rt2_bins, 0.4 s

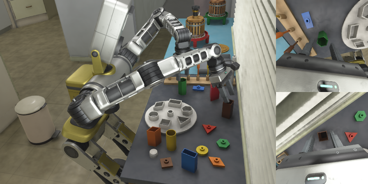R 565 93 107, 41 -12 -90, -27 -96 1, 53. L 337 226 105, 0 0 -100, -43 -90 0, 55. Base. Camera 586 -871 765, -34 76 -55, 93 35 -10

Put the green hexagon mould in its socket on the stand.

0 129 127 116 130 127 124 132 128 128 128 128 128 128 127 128 128 128
